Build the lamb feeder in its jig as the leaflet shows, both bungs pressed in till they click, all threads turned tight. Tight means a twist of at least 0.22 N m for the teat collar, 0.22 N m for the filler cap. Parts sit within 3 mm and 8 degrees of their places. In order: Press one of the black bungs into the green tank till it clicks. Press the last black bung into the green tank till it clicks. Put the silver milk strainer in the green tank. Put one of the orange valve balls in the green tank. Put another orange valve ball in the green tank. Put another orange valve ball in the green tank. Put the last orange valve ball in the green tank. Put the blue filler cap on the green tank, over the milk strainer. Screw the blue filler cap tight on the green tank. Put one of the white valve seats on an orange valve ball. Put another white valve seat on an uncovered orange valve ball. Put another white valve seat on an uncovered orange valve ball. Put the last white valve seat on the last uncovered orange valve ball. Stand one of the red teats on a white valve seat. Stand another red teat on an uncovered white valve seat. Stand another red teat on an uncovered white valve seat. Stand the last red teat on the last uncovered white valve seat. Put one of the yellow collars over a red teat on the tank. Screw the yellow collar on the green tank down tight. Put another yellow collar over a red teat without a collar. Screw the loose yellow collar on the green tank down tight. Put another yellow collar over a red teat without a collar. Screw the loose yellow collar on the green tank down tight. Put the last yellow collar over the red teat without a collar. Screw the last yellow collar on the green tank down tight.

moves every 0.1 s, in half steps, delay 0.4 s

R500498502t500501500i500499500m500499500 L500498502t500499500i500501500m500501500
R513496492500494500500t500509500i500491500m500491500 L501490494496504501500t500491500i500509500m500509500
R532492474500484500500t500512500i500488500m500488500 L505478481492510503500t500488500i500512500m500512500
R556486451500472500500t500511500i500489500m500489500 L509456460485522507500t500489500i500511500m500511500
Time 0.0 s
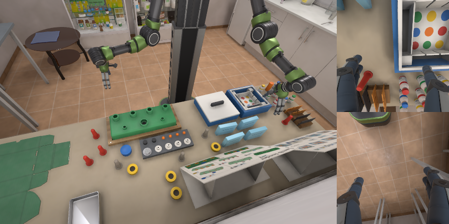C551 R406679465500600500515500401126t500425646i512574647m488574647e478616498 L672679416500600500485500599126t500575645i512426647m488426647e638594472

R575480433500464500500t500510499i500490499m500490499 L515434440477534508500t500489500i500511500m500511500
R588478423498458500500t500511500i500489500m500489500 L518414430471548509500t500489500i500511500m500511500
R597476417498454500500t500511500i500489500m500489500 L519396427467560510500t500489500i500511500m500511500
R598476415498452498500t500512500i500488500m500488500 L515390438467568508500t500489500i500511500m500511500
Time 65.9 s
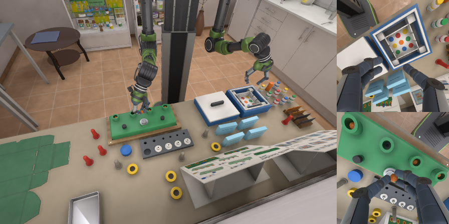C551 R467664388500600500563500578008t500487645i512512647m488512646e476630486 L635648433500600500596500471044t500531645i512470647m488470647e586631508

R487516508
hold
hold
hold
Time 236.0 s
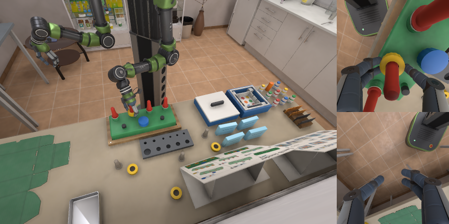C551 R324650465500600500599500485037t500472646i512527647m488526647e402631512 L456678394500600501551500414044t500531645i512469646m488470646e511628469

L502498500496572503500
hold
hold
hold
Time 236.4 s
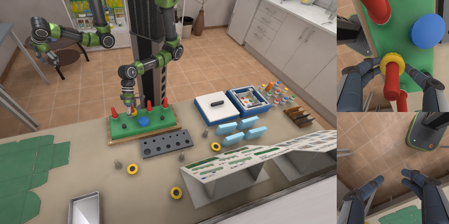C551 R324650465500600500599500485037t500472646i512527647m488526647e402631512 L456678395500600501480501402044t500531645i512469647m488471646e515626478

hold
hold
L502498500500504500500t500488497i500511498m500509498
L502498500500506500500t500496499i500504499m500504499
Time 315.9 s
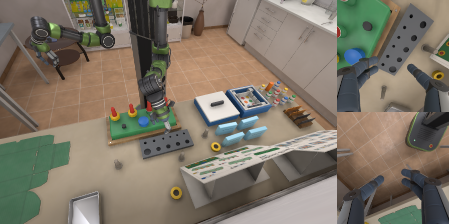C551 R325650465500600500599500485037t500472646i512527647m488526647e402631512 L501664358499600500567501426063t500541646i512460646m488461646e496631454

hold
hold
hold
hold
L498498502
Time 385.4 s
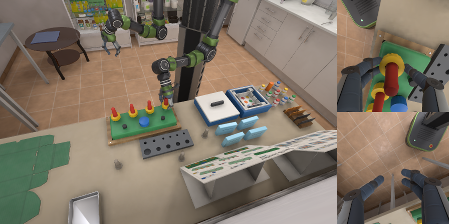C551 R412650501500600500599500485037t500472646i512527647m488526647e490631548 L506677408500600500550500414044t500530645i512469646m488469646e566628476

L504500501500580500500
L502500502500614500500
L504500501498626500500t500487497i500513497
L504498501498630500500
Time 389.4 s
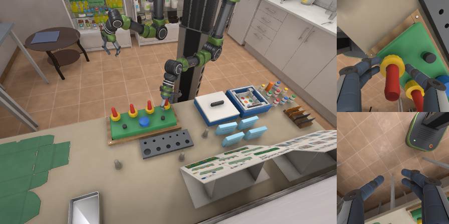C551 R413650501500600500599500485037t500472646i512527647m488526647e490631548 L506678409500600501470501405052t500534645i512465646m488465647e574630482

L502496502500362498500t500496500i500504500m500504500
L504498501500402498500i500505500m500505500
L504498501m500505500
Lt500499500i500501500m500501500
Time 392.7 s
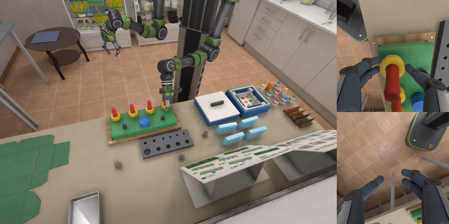C551 R412650501500600500599500485037t500472646i512527647m488526647e490631548 L506678409499600501531501405052t500535645i512466647m488465647e568628477

Lt500499500i500501500m500502500
L502498502502504500500t500494499i500506499m500507499
L502500502502544500500t500487496i500512497m500512497
L502500500502588500500t500484495i500514496m500515496
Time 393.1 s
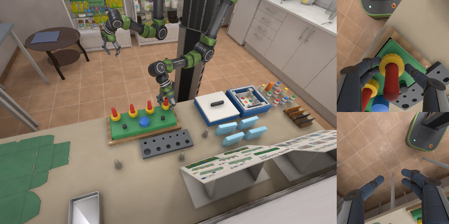C551 R412650500500600500599500485037t500472646i512527647m488526647e490631548 L506678409499600499585500447047t500532645i512467647m488467647e560625471

L502500500500622500500i500514497
L502498502500638500500t500484496i500515497m500515497
L502498502498642500500
L502500502498644500500
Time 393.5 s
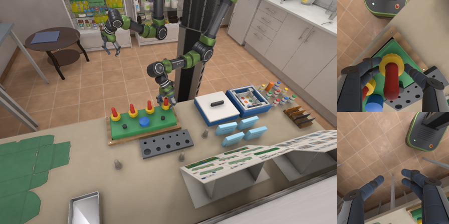C551 R412650501500600500599500485037t500472646i512527647m488526647e490631548 L506678409499600500580500440044t500530645i512468646m488468647e561626473

L502500502498644502500
L502498502498636502500t500488497i500510498m500510498
L504498501498600502500t500496499i500503499m500503499
L504498501498558502500t500501500i500499500m500499500
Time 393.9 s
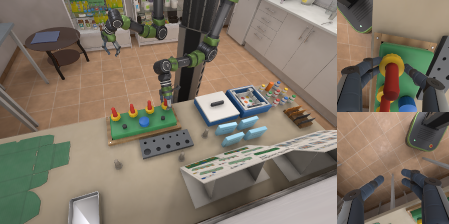C551 R412650501500600500599500485037t500472646i512527647m488526647e490631548 L505678408500600501517501401044t500530645i512469646m488469647e571629480

Lt500501500i500497500m500497500
L504498501500502502500t500502500i500497500m500497500
L504500501500456502500t500502500i500497500m500497500
L504500501500410500500
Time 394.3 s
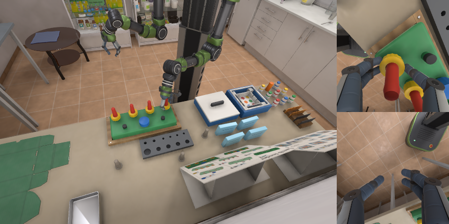C551 R412650501500600500599500485037t500472646i512527647m488526647e490631548 L505678409500600501450501414045t500531645i512469646m488469647e577630483

L502500502500374500500t500501500m500499500
L500498500498360500500
L500498500498354500500t500501500
L500496500498354498500
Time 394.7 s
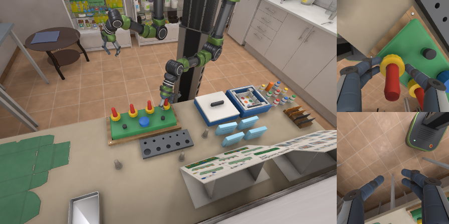C551 R413650501500600500599500485037t500472646i512527647m488526647e490631548 L506678409500600501455501411051t500534645i512466646m488466647e576630483

L502498500500354498500
L502496502500362498500t500496501i500504500m500504500
L504498501500402498500i500505500m500505500
Lt500496500i500505500m500505500
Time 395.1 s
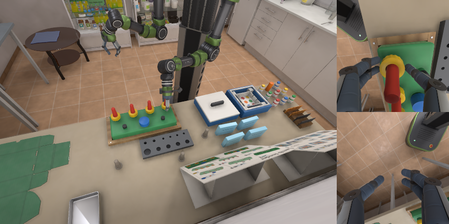C551 R412650501500600500599500485037t500472646i512527647m488526647e490631548 L506678409499600501531501405052t500535645i512465646m488465647e568628478

Lt500499500i500501500m500502500
L502498502502504500500t500493498i500506499m500506499
L502498500502544500500t500487496i500511497m500512497
L502500500502588500500t500484495i500514497m500514497
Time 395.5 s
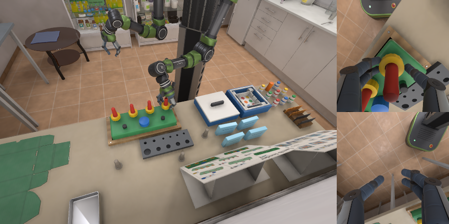C551 R412650501500600500599500485037t500472646i512527647m488526647e490631548 L506678409499600499585500447048t500532646i512467647m488467647e560625471

L502500500500622500500
L502498502500638500500t500484496i500515497m500515497
L500498502498642500500
L500498502498644500500
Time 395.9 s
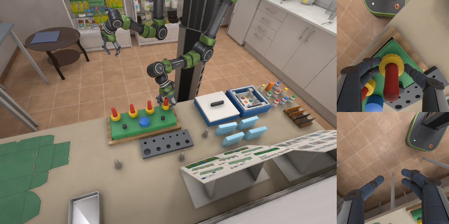C551 R412650501500600500599500485037t500472646i512527647m488526647e490631548 L506678409500600500580500440044t500529645i512468646m488468646e561626473

L502498502498644502500
L502498502498636502500
L502498502498598502500
hold
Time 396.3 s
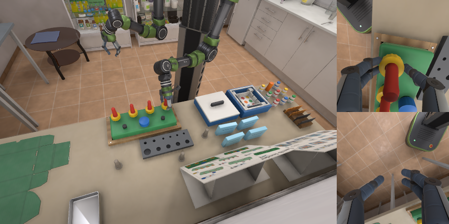C551 R412650501500600500599500485037t500472646i512527647m488526647e490631548 L506678408500600501516501401044t500529645i512469646m488468646e571629480

L504498501498520502500i500512497m500513497
hold
hold
hold
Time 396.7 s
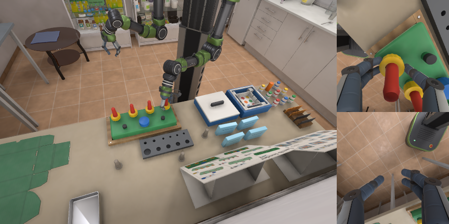C551 R412650501500600500599500485037t500472646i512527647m488526647e490631548 L505678408500600500450500414044t500530645i512470646m488469646e577630483

L504498501502502500500t500492498i500506499m500507499
L504498501502504500500t500501500i500501500m500501500
Lt500501500i500499500m500499500
L504498501500494500500t500502500i500497500m500497500
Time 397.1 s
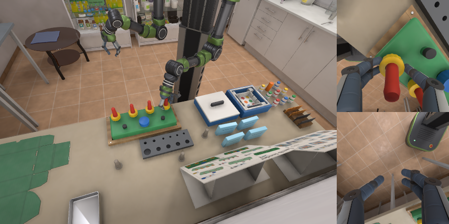C551 R412650501500600500599500485037t500472646i512527647m488526647e490631548 L505678408500600500445499416044t500530645i512469646m488469646e577630483

L504500501500454500500t500502500i500497500m500497500
L504500501502410500500
L502500502500376500500t500501500m500499500
L500498500500360500500t500501500
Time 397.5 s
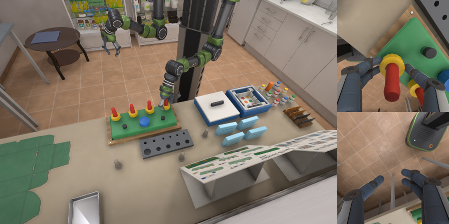C551 R412650501500600500599500485037t500472646i512527647m488526647e490631548 L505678408500600500445500417048t500532645i512468647m488467647e577630483

L500498500498354500500
L500496500498352498500t500502500
L502496502498352498500
L502496502500362498500t500496500i500504500m500504500
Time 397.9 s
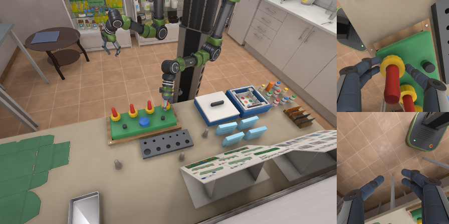C551 R413650501500600500599500485037t500472646i512527647m488526647e490631548 L506678409500600501499501400052t500534645i512466647m488465647e573629481

L504498501500402498500i500505500m500505500
L504498501i500505500m500505500
Lt500499500i500501500m500501500
L502498502502504500500t500494499i500506499m500506499
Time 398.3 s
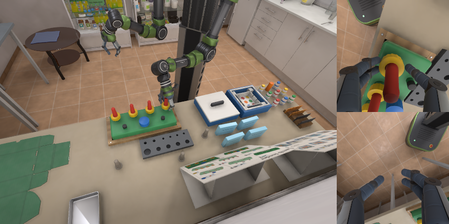C551 R412650501500600500599500485037t500472646i512527647m488526647e490631548 L506678409498600499573501432052t500535645i512466647m488466647e562626474

L502500500502546500500t500487497i500511498m500511498
L502500500502590500500t500484496i500514497m500514497
L502500500500622500500
L502500502500636500500t500484496i500515497m500515497
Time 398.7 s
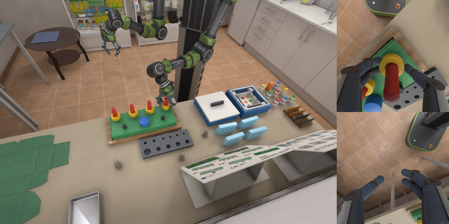C551 R412650501500600500599500485037t500472646i512527647m488526647e490631548 L506678409500600499586500450047t500531645i512468647m488467647e559625471

L502500502498642500500
L502500502498644500500
L502500502498644502500
L502500502498636502500t500488497i500510498m500510498
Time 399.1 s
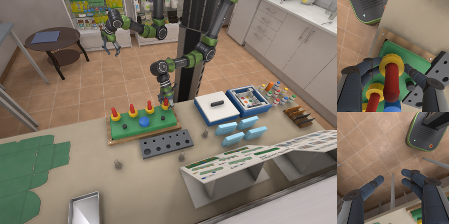C551 R412650501500600500599500485037t500472646i512527647m488526647e490631548 L506678408500600501545501411044t500530645i512469647m488469647e566628477

L502498502498600502500t500496499i500503499m500503499
L504498501498558502500t500501500i500499500m500499500
Lt500502500i500497500m500498500
L504500501500500502500t500503500i500497500m500497500
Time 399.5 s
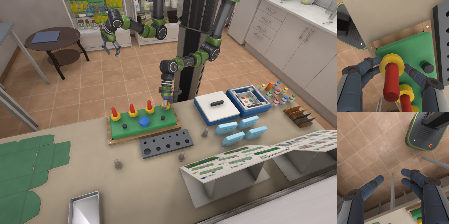C551 R412650501500600500599500485037t500472646i512527647m488526647e490631548 L505678408500600501467501406044t500530645i512470647m488469647e575630482

L504500501500456500500i500497500m500497500
L502500502502410500500
L500498502500374500500t500501500m500499500
L500498500498360500500
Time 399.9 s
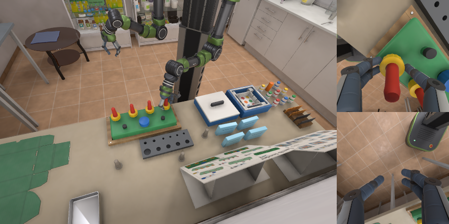C551 R412650501500600500599500485037t500472646i512527647m488526647e490631548 L505678408500600500445500417049t500533645i512467647m488467647e577630483

L502498500498354500500
L502498500498354498500t500501500
L502498500500352498500
L502496502500360498500t500496501i500504500m500504500
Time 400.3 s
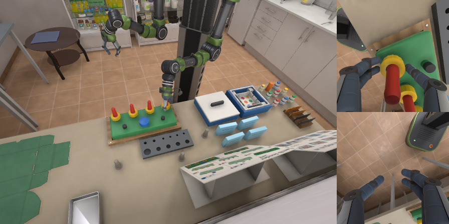C551 R413650501500600500599500485037t500472646i512527647m488526647e490631548 L506678409500600501500501400052t500534645i512465647m488465647e573629481

L502496502500402498500i500505500m500505500
Li500505500m500505500
Lt500499500i500502500m500502500
L504498501502504500500t500493498i500506499m500506499
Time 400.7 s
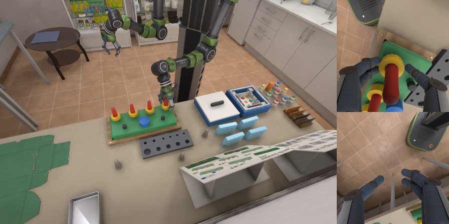C551 R412650501500600500599500485037t500472646i512527647m488526647e490631548 L506679409499600500573501432052t500534645i512466647m488466647e562626473

L502500502502544500500t500486496i500511498m500511498
L502500500502588500500t500484495i500514497m500514497
L502500502500624500500
L502498502500638500500t500484496i500515497m500515497
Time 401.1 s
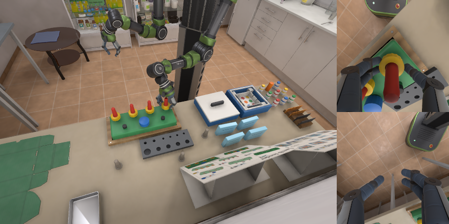C551 R412650501500600500599500485037t500472646i512527647m488526647e490631548 L506678409500600499586500450046t500531646i512468647m488467647e559625471

L502498502498642500500
L502500502498642500500t500485496
L502500502498644502500
L502498502498636502500t500485496i500513497m500513497
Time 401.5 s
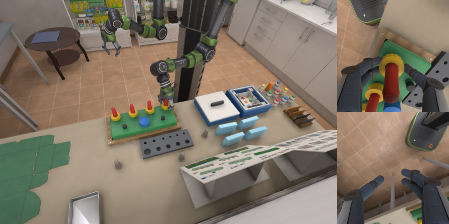C551 R412650501500600500599500485037t500472646i512527647m488526647e490631548 L506678408500600501545501411044t500529645i512469647m488468647e566628477

L502498502496598503500t500486496i500512497m500512497
L504498499496554503500i500511497
Lt500486497m500511498
hold
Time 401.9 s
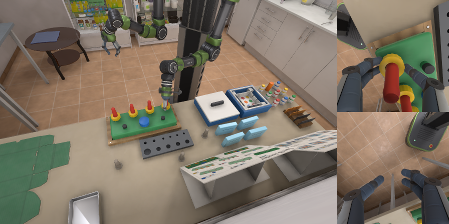C551 R412650501500600500599500485037t500472646i512527647m488526647e490631548 L505679409501600501467501406044t500530645i512470647m488469647e575630482

hold
L504498501
Lt500493499i500506499m500506499
L504498501502504500500t500501500i500501500m500501500
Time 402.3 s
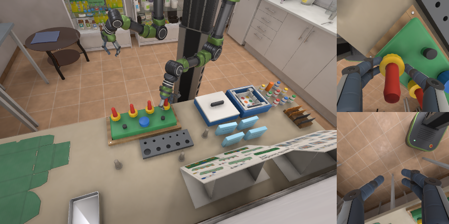C551 R412650501500600500599500485037t500472646i512527647m488526647e490631548 L505679408500600500446500416044t500530645i512469647m488469647e577630483

Lt500501500i500499500m500499500
Lt500502500i500497500m500497500
L504500501500476500500t500503500i500496500m500496500
L504500501500432500500
L503500504500390500500i500498500m500499500
L500498502500366500500
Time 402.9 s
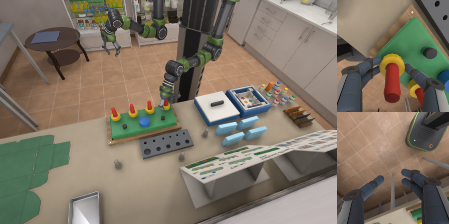C551 R412650501500600500599500485037t500472646i512527647m488526647e490631548 L505678409500600500444500417047t500532645i512468647m488468647e577630483

L500498500498356500500
L502498500498354500500t500501500
L502498500498352498500
L502498502500352498500
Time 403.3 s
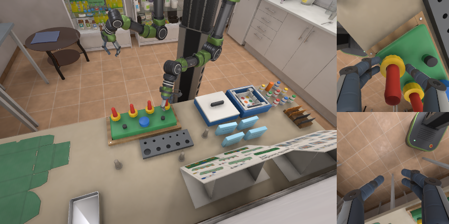C551 R413650501500600500599500485037t500472646i512527647m488526647e490631548 L506679409500600501480501402053t500535645i512465647m488465647e574630481

L502496502500378498500t500495500i500505500m500505500
L504496501t500495500
Lt500495500i500505500m500505500
Lt500499500i500502500m500502500
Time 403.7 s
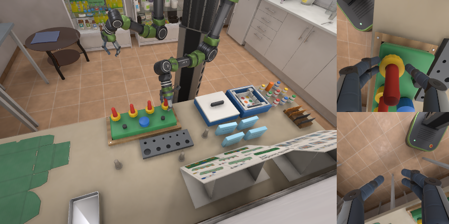C551 R412650501500600500599500485037t500472646i512527647m488526647e490631548 L506679409499600500558501419053t500535645i512465647m488465647e564627475

L502498500502524500500t500493498i500506498m500507498
L502500500502568500500t500487496i500512497m500512497
L502500500500608500500t500484495i500514496m500515496
L502498500500632500500i500513497m500513497
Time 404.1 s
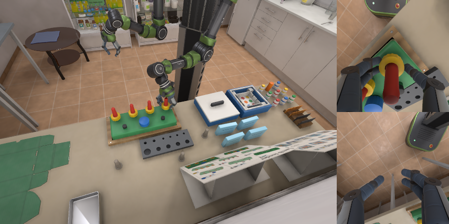C551 R412650501500600500599500485037t500472646i512527647m488526647e490631548 L506678409499600499587500450047t500531645i512468647m488467647e559625471

L502498502498640500500t500484496i500515497m500515497
L502498502498642500500
L502498502498644500500
L502498502498644502500
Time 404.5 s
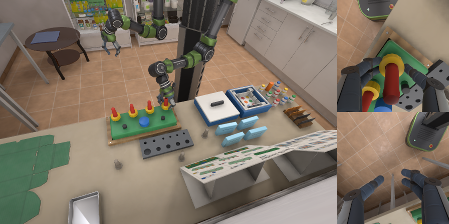C551 R412650501500600500599500485037t500472646i512527647m488526647e490631548 L506679409499600501562501421044t500529644i512469646m488469646e565628476

L502498502498620502500t500492498i500507499m500507499
L502498502498578502500t500499500i500499500m500499500
L504498501498538502500t500501500i500498500m500498500
Lt500502500i500497500m500497500
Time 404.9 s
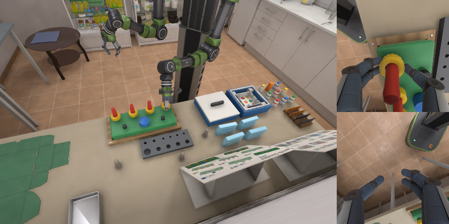C551 R412650501500600500599500485037t500472646i512527647m488526647e490631548 L505679409501600501486501401043t500530645i512470646m488469646e574630482

L504498501500480502500t500502500i500497500m500497500
L502500502500432500500
L502500502500390500500t500501500m500499500
L500500502500366500500
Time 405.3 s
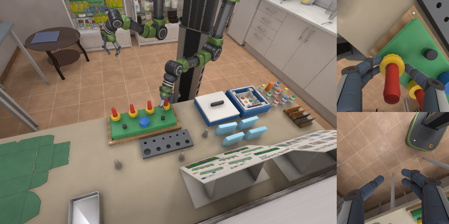C551 R412650501500600500599500485037t500472646i512527647m488526647e490631548 L505679408500600500445500417047t500532645i512468647m488467647e577630483

L502498500498356500500
L502496500498354500500
L502496500498352498500t500501500
L502496500500354498500
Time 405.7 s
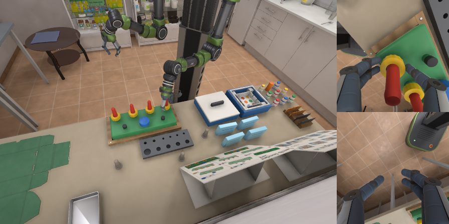C551 R413650501500600500599500485037t500472646i512527647m488526647e490631548 L506679409500600501480501402052t500534645i512466647m488465647e574630481

L502498502500380498500t500496501i500505500m500505500
L502498502500426498500
L502498502t500495500i500505500m500501500
Lt500498499i500502499m500503499
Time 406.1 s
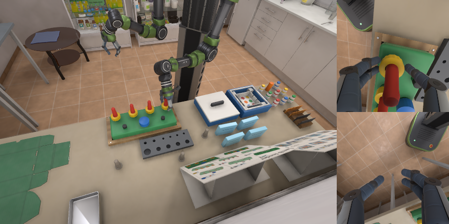C551 R412650501500600500599500485037t500472646i512527647m488526647e490631548 L506679409499600500558501419052t500534645i512466647m488465647e564627475

L502498500502524500500t500492497i500507498m500508498
L502498500502568500500t500486495i500512497m500513497
L502498500502608500500t500485496i500513497m500513497
L502498500500632500500t500484496i500515497m500515497
